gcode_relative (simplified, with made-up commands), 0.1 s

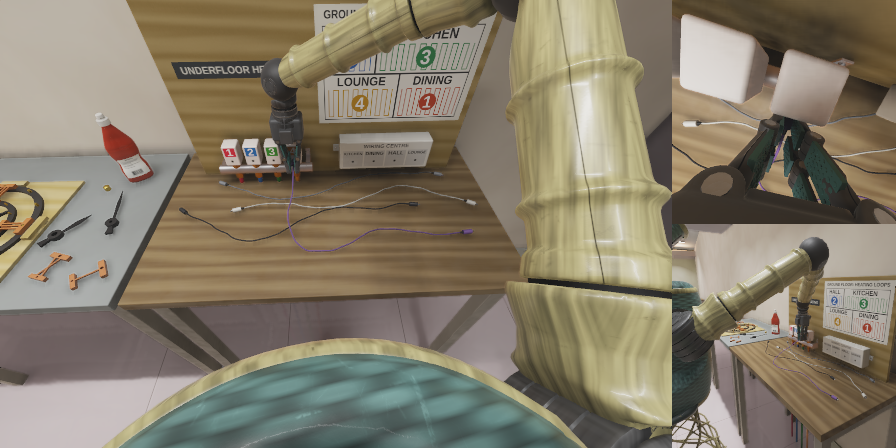R 787 -34 110, -2 0 -100, -17 -98 1, 11. Base. Head -12 49. Camera 125 -17 594, 64 -14 -76, -22 -98 0

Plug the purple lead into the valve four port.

G91 G1 X1.3 Y-0.4 Z-0.1 A0.0 B0.0 C0.0 S0.0
